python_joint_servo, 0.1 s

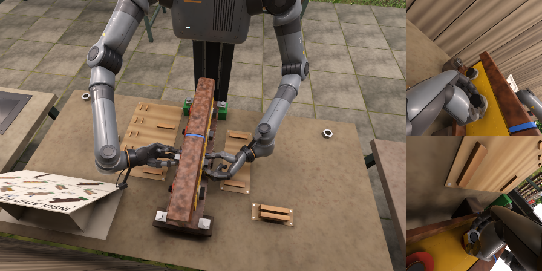R joints 48 35 -47 57 128 -94 139, 552 -59 112, 2 100 0, -82 1 -57, 30, tips 16 23 123, 26 69 124, 6 71 124, -13 42 56. L joints 5 31 -21 98 105 -31 22, 554 61 115, 0 -100 -1, -98 0 20, 29, tips 18 -22 123, 25 -67 124, 6 -67 124, -13 -42 57. Torso joints 697. Base. Camera 840 87 795, -51 -8 -86, -15 99 0
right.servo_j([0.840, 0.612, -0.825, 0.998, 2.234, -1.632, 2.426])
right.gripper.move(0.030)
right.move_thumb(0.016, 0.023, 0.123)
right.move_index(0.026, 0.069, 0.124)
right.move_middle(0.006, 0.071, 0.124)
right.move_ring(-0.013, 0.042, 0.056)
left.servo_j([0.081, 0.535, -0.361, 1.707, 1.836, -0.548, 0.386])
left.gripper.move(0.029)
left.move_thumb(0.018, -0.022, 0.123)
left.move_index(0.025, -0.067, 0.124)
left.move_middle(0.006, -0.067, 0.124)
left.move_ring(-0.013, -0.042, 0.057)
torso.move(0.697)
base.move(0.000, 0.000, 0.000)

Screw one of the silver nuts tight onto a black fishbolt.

right.servo_j([0.847, 0.599, -0.824, 0.971, 2.242, -1.650, 2.436])
right.gripper.move(0.015)
right.move_thumb(0.021, 0.055, 0.112)
right.move_index(0.025, 0.054, 0.120)
right.move_middle(0.006, 0.055, 0.119)
left.servo_j([0.070, 0.500, -0.335, 1.686, 1.864, -0.566, 0.305])
left.gripper.move(0.014)
left.move_thumb(0.019, -0.054, 0.112)
left.move_index(0.024, -0.052, 0.120)
left.move_middle(0.006, -0.051, 0.118)
left.move_ring(-0.013, -0.043, 0.056)
